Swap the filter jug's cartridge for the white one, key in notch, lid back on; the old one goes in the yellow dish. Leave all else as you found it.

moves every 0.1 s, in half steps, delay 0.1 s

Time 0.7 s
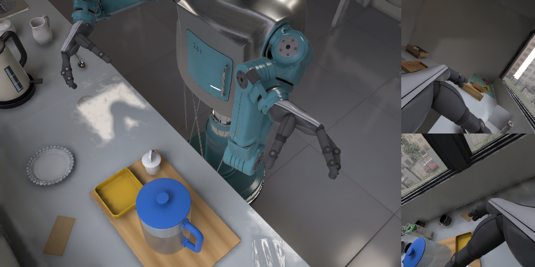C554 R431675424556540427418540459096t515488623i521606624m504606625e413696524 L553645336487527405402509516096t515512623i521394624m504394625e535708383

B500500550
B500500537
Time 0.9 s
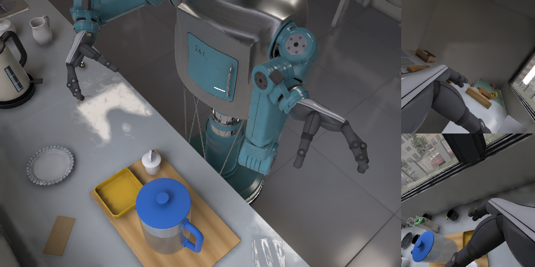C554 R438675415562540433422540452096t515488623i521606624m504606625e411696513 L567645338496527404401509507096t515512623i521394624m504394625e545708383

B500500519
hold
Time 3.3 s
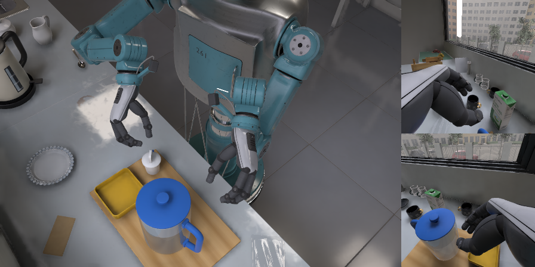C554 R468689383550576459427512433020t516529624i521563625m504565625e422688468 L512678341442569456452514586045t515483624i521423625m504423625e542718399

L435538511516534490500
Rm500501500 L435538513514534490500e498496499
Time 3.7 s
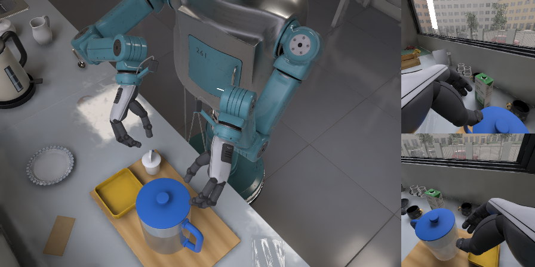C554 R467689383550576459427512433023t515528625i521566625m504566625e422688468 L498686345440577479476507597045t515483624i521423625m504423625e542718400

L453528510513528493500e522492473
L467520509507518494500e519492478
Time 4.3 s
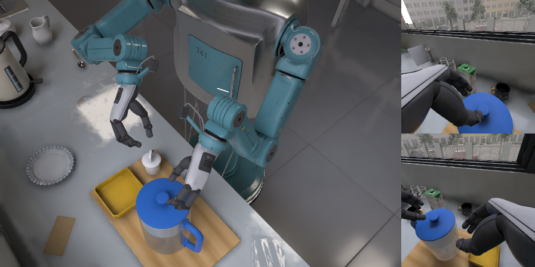C554 R468689383550576459427512433023t515528624i521566625m504566625e422688468 L488692348442581497494500600045t515483624i521423625m504423625e547716394

L492518502t500498500i500502500m500502500e515508500
L485536504t500497500m500501500e527514501
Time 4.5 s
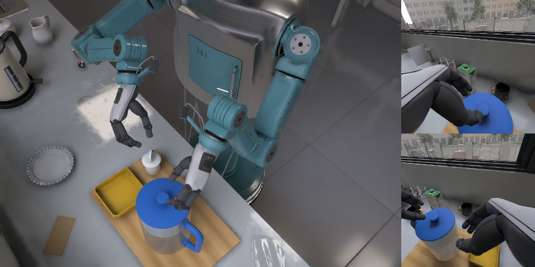C554 R467689383550576459427512433023t515528624i521566625m504566625e422688468 L488692348442581497494500600045t515483624i521423625m504423625e547716394

L481544505t500498500m500502500e533516500
L478544504t500497500i500502500e532512498
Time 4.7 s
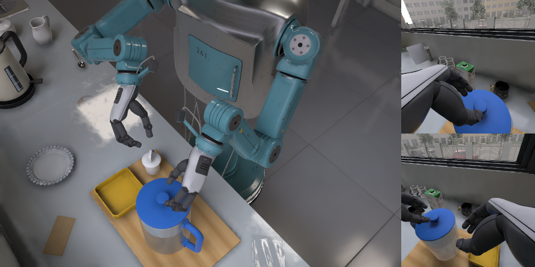C554 R468689383550576459427512433023t515528624i521566625m504566625e422688468 L486697348442582497494500600042t516481624i521424625m504424625e549717394

L480540501t500494499i500504499m500502499e530506494
L483530498t500497500i500505500m500504500e525502491
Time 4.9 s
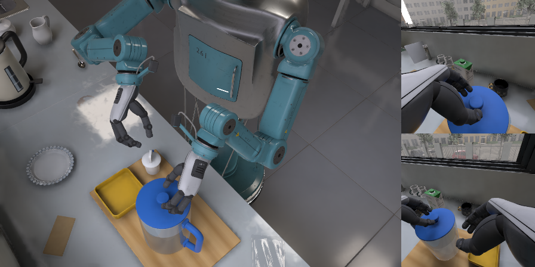C554 R467689383550576459427512433023t515528624i521566625m504566625e422688468 L484702349442582497494500600040t516480624i521425625m504425625e553719394

L491518498t499497500i500505500m500504500e515500494
Lt499498501m500504501e508500498
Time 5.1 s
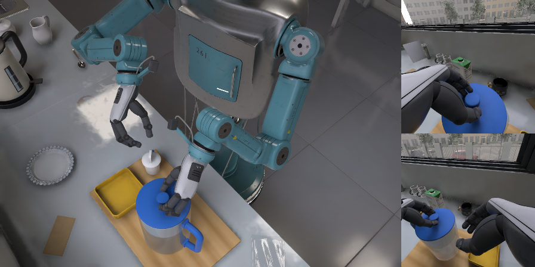C554 R468689383550576459427512433023t515528624i521566625m504566625e422688468 L482705348442581496494500600035t516477624i521429625m504427625e555719393

Li500504500m500504500
Lt500497500i500504500m500504500
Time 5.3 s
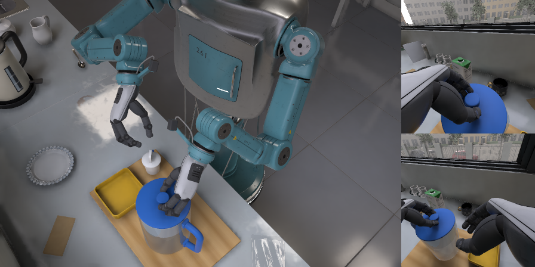C554 R468689383550576459427512433023t515528624i521566625m504566625e422688468 L482704348442581496494501600032t515476624i521431625m504429625e556719393

Lt500495500i500504500m500505500
Lt501500500i500499500
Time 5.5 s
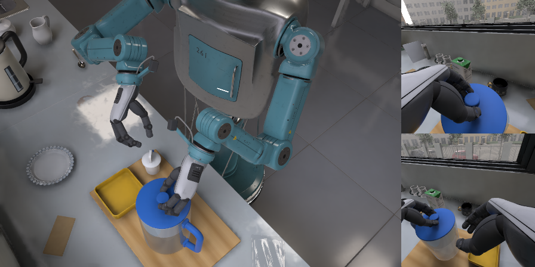C554 R468689383550576459427512433023t515528624i521566625m504566625e422688468 L482705348442581496494501600029t515476625i521432625m505431625e557719393

R501500498 L498500501t500501500i500499500m500504501
R506506482501498504500 L500480500m500504501
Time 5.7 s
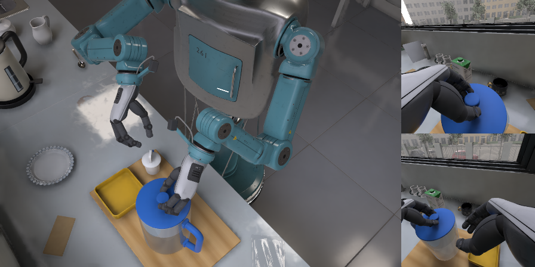C554 R468689383550576459427512433023t515528624i521566625m504566625e422688468 L482704348442581496494501600028t515476625i521432626m505433625e557719393

R511514464502496508500 L506460500m500505500
R521520445503494512500 L530450494500504500500t500495499i500502499m500501499
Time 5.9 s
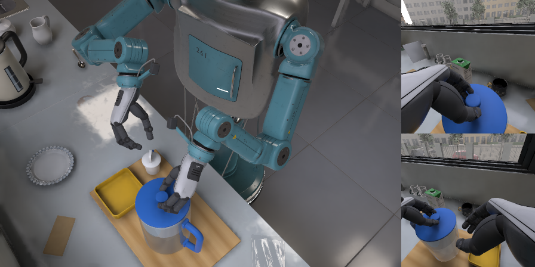C554 R468690380549577460427511432023t515528624i521566625m504566625e422688467 L482702348442581497494500600029t515477625i521431625m505435626e556718392

R527526431504492515500e531468453 L557458489500510500500t501491499i500505499m500501499
R531530421505490517500e534450448 L584474482500514500500t501488498i500507499m500501499
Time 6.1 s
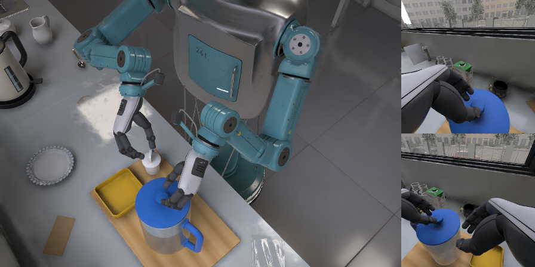C554 R471693374547580462428509431023t515528624i521566625m504566625e425686463 L486697348442581498496500600025t515475624i521433625m505437625e555716390

R530530420505490517500e542450448 L598490478500516500500t500499500i500500501m500502500
R529528422505492517500 L604496479500518500500t499498501i500502501m500504501
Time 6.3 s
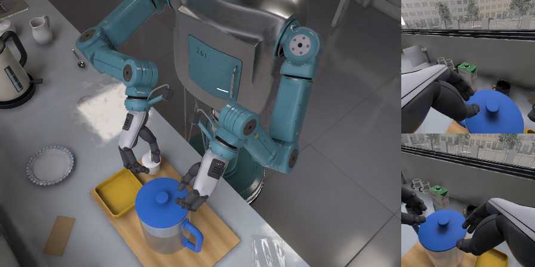C554 R474696365543584466431506428023t515528624i521566625m504566625e429681458 L496695346442581501502500600016t516468623i521437625m505437625e560715388

R527528429505492517500 L604498479500518500500i500503501
R523522444502494514500e549476464 L602500479500518500500t500497501i500505500m500505500e593498498
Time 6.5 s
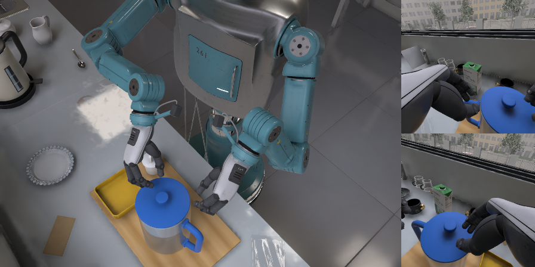C554 R477699357539587469433503426023t515528624i521566625m504566625e434677452 L507694344442581505509501600017t515469624i521436626m505439626e569716387

R515514463500496508500e531474477 L596498481500516500500t500495500i500506500m500506500e599490499
R506506482e514482490 L577498486500512500500t500494500i500506500m500506500e575490501
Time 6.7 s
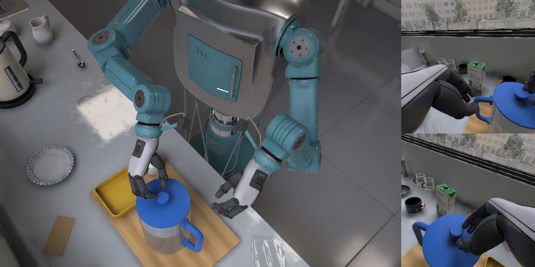C554 R479702352535589470434501425023t515528624i521566625m504566625e440675448 L518694342442581508515501599012t515467625i521439626m505442626e579717387

L553498490500508500500t500494500i500506500m500505500e552490503
L525500493t500495500i500506500m500505500e529492501
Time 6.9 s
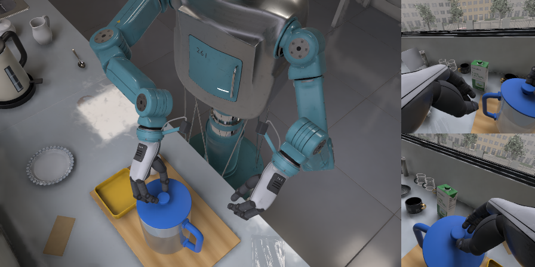C554 R479702351535589471435500424023t515528624i521566625m504566625e442672447 L526694340442581510519501598004t515464625i521443626m505446626e587715388

R500500500 Lt500494500i500506500
Lt500496499i500504499m500502499
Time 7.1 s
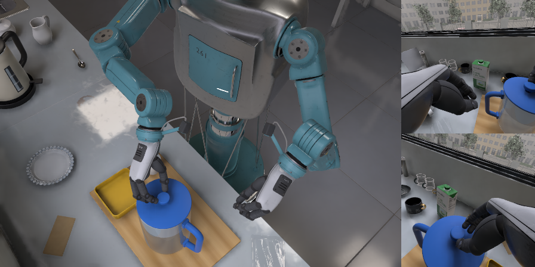C554 R479702351535589470435500424023t515528624i521566625m504566625e442672447 L528694340443581511520501598000t515461625i521446626m505448626e591715388

Lt501491497i499507497m500503498
L500500500t501490496i499508497m500503498
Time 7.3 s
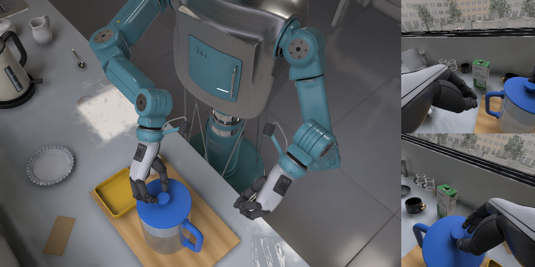C554 R479702351535589470435500424023t515528624i521566625m504566625e442672447 L528694340443581511520501598000t515459625i521448626m505449625e591715388

Lt500495499i500504499m500501500
R496494507 L490500503t500498499i500501499m500498500
R489482520 L471498508500496500500t500509501i500491501m499488502
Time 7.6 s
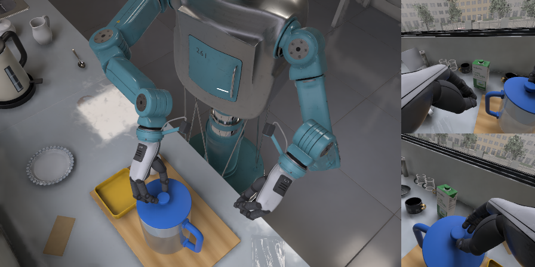C554 R479702351535589470435500424023t515528624i521566625m504566625e442672447 L528694340443581511520501598000t515458624i521448626m505450625e591715388

R477472539 L446498514500490500500t501518501i501477502m499478501
R466470559 L424496518500484500500t501522501i501474501m500475501
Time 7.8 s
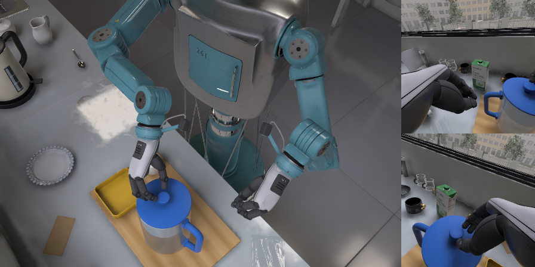C554 R478701352535589470435500424023t515528624i521566625m504566625e440672448 L525694340443581510519501598000t515459624i521447626m504447625e589715387

R459474573 L411496522502482499500t500519500i500482499m500483499
R456478578 L405496523500482500500i499493498
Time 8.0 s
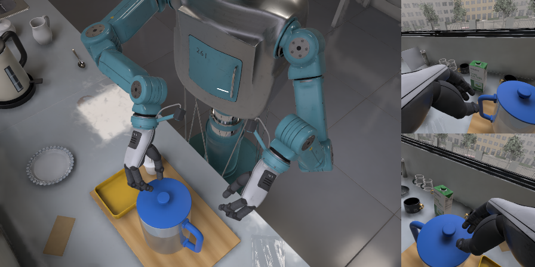C554 R475697358534589470434500424023t515528624i521566625m504566625e434671451 L517694342442581507513501599027t515472625i522430627m504431626e584714386

R462484568 L407496523500482500500
R474490550 L411496522500482500500
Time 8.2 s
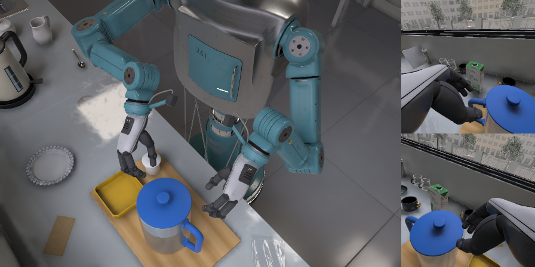C554 R470695367535589470434500425023t515528624i521566625m504566625e427671457 L507693344442581504507500600043t515481625i521423626m504423626e576713384

R485494529 L424498518500484500500
L446498514500488500500
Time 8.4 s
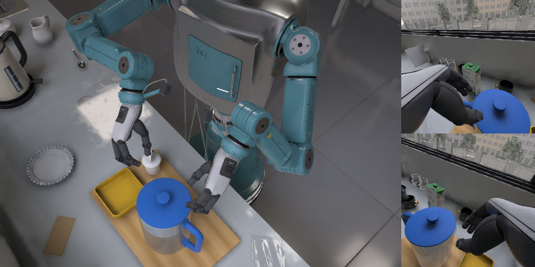C554 R467693372535589470434500424023t515528624i521566625m504566625e422671462 L497693347442581500500500600045t515483625i521423625m504423625e567712384

L469498508
L488500503
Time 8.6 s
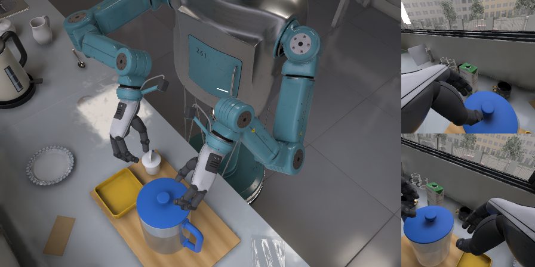C554 R466693374535589470435500424023t515528624i521566625m504566625e421671463 L491693348442582497495500600045t515483625i521423625m504423625e562711384

R500500500
L500500500
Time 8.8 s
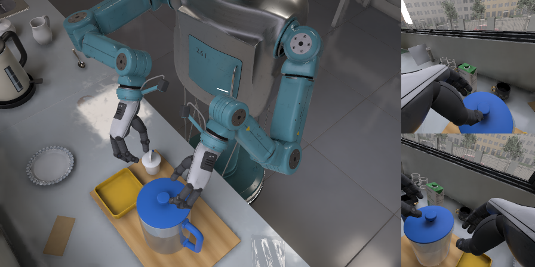C554 R466693374535589470435500424023t515528624i521566625m504566625e421671463 L489692349442582497494500600045t515483625i521423625m504423625e560711384

hold
L496510499t500496499i500501500m500501500
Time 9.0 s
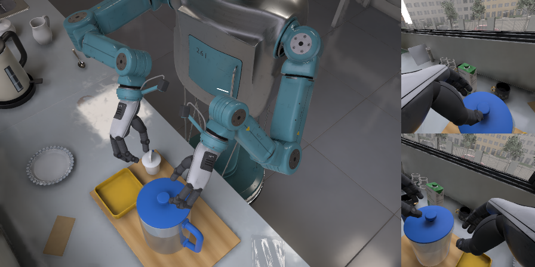C554 R466693374535589470435500424023t515528624i521566625m504566625e421671463 L489692349442581497494500600045t515483625i521423625m504423625e560711384

L487526499t501492499i500504500m500502500
L479538499t500497500i500501500m500501500
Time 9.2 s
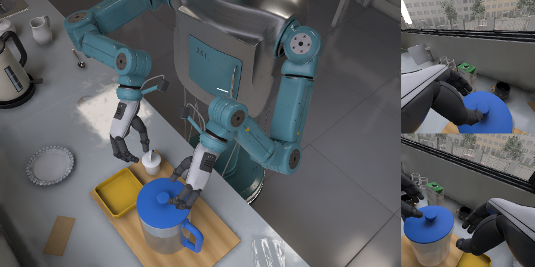C554 R466693374535589470435500424023t515528624i521566625m504566625e421670463 L489694348442582497494500600043t515482624i521423625m504423625e560711384

L477542500t500501500i500501500m500502500
L477540500t500497500i500505500m500505500
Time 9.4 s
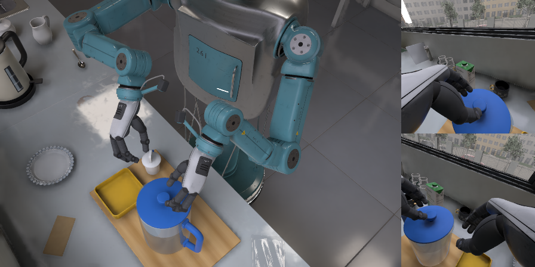C554 R466693374535589470435500424023t515528624i521566625m504566625e421670463 L486698348442582497494500600039t515478624i521425625m504424625e560713386

L481534499t500496500
L487524499i500505500m500505500
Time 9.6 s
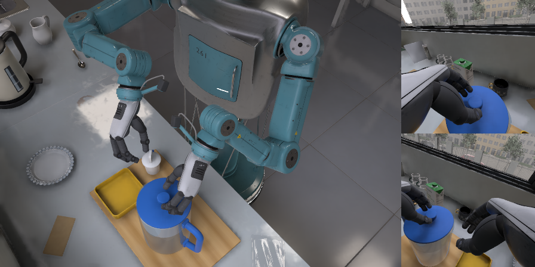C554 R466693374535589470435500424023t515528624i521566625m504566625e421671463 L484702348442582497494500600036t515478624i521427626m504427625e560715387

L494512502t500496500i500505500m500505500
Lt500496500i500505500m500505500
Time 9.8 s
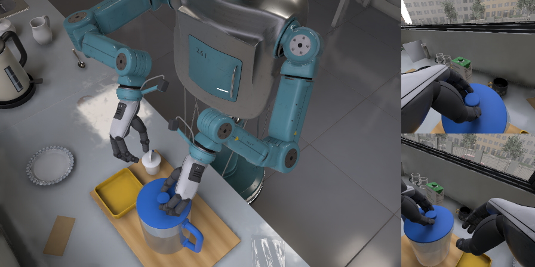C554 R466693374535589470435500424023t515528624i521566625m504566625e421671463 L483704348442581497495500600031t515476624i521430625m504430625e560716389

Lt500501500i500505500m500505500
Li500501500m500505500
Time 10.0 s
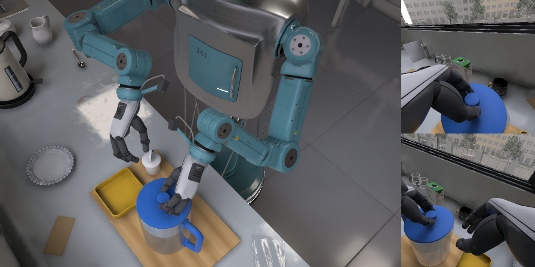C554 R466693374535589470435500424023t515528624i521566625m504566625e421670463 L483704348442581497494500600027t515475625i521432626m504433625e560716389

Lm500505500
Lm500505500
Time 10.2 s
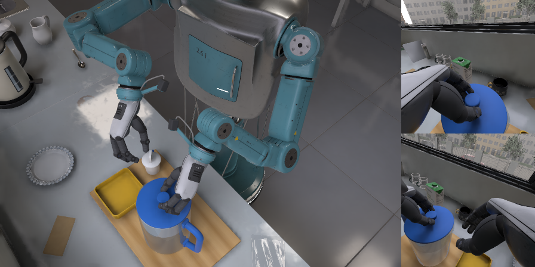C554 R466693374535589470435500424023t515528624i521566625m504566625e421671463 L483704348442581497494500600028t515477625i521433626m504435625e560716389

L500496500t500496499i500504499m500501500
R500500500 L500486500t500488498i500508498m500501499
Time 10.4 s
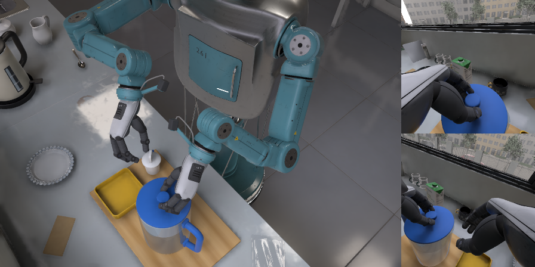C554 R466693374535589470435500424023t515528624i521566625m504566625e421671463 L483704348442581497495500600028t515477625i521433626m504437625e560716389

L500474500t501482496i500512497m500503498
L500466500t501486497i500509498
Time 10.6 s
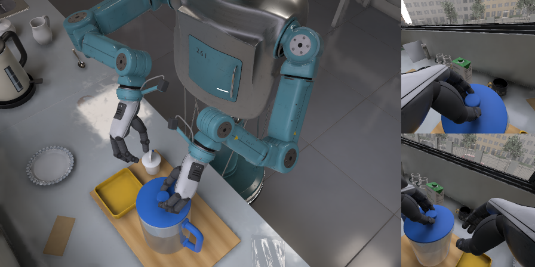C554 R466693374535589470435500424023t515528624i521566625m504566625e421671463 L483703348442581497495500600025t515475624i521434625m504436625e560716388

L500466500t502487497m500505499
L500472500t502485496i499511497m500505498
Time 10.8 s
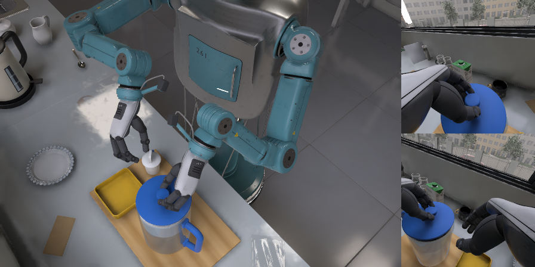C554 R466693374535589470435500424023t515528624i521566625m504566625e421671463 L483699348442581497494500600024t515475624i522435626m504436625e558714387

L500482500t502483495i499512496
L500490500t502481495i499513496m500506498
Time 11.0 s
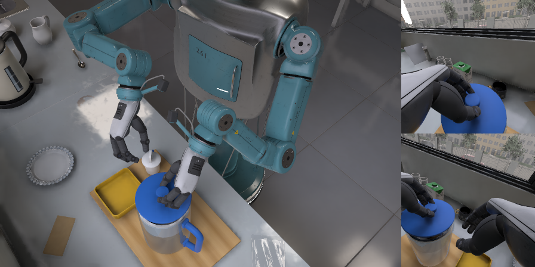C554 R466693374535589470435500424023t515528624i521566625m504566625e421670463 L483696348442581497495500600024t515474624i522435626m504437625e557712386

hold
hold
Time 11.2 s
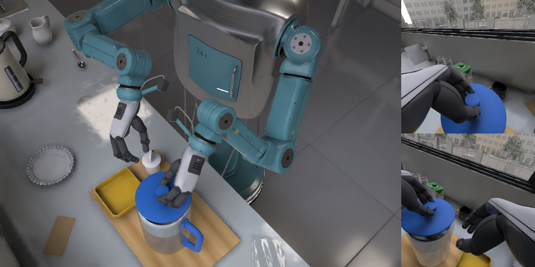C554 R466693374535589470435500424023t515528624i521566625m504566625e421670463 L483696348442581497495500600023t515474624i522435625m504437625e556712386

Lm501505498
L512500497
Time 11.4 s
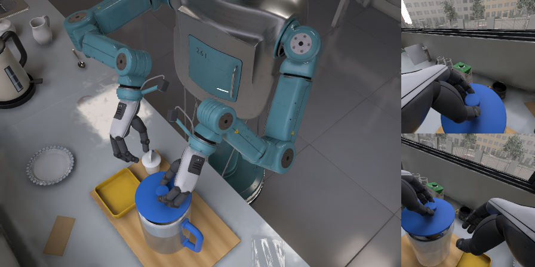C554 R466693374535589470435500424023t515528624i521566625m504566625e421671463 L483696348442581497495500600023t515474624i522435625m504437625e556712386

L530500494500504500500
R506504492 L551498491500508500500e547504492
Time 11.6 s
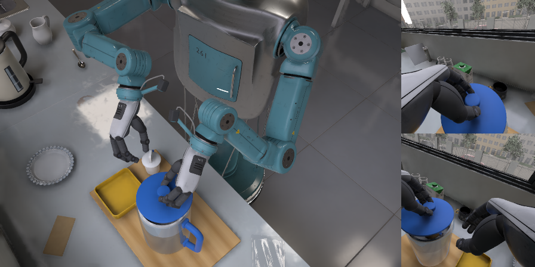C554 R466693374535589470435500424023t515528624i521566625m504566625e421671463 L484696348442581497495500600023t515474624i522435625m504437625e557712386

R514510476 L571496485502512499500
R526516456 L582496482502514501500
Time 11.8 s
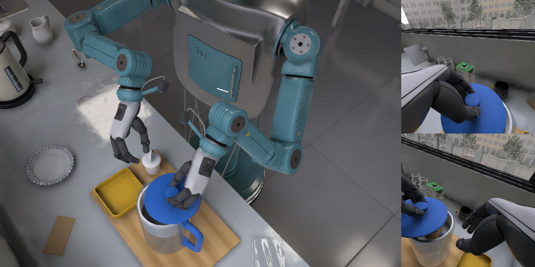C554 R467694373535589470435500424023t515528624i521566625m504566625e422671462 L490695347442581499498500600023t515474624i522435625m504437625e561713385

R535524437 L586496481502514501500
R541528427 L587496483502514499500
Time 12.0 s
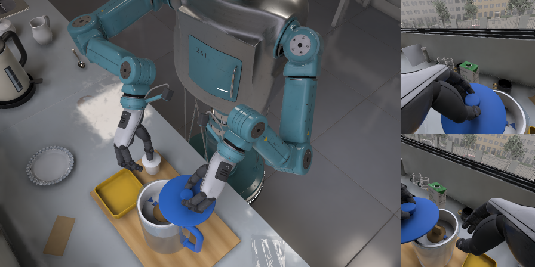C554 R470696367535589471435501424023t515528624i521566625m504566625e425671459 L499695345442581503504499600023t515474624i522435625m504437625e569713384

R543528427e567510449 L585496484502516499500
R535522437e562508459 L584496482502516499500
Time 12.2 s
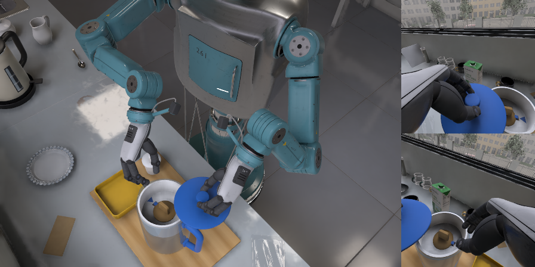C554 R474699359535589471435501424023t515528624i521566625m504566625e431671453 L509695344442581507509498600023t515474624i522435625m504437625e576714385

R525518454e546498471 L582496482502514499500t503481495
R514510474e526492483 L571496485502510499500
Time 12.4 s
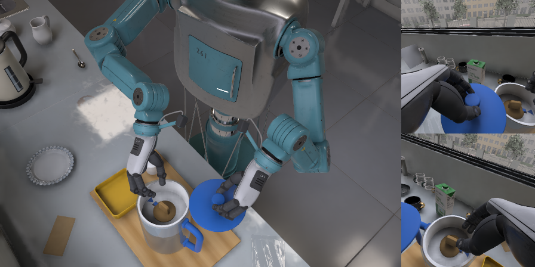C554 R478701353535589471435501424023t515528624i521566625m504566625e438672449 L518694342442581510515498599023t515474624i522435625m504437625e583714385

R505504488 L551498491502508499500e545494505
L531500494500506500500e536490503
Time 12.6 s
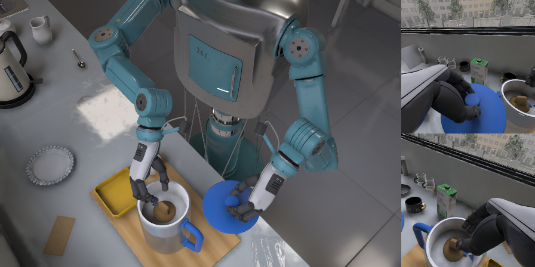C554 R479702351535589471435501424023t515528624i521566625m504566625e441671447 L525694341443581513518497598023t515474624i522435625m504437625e589713386

hold
hold
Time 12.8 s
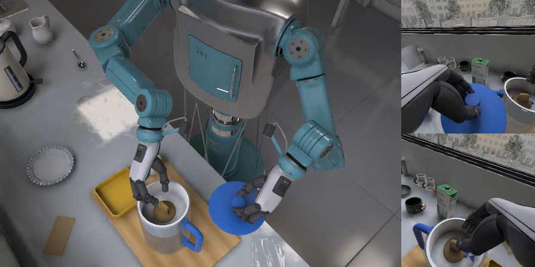C554 R479702350535589470435500424023t515528624i521566625m504566625e442671446 L528694340443581514521497598023t515474624i522435625m504438625e593713387

hold
hold
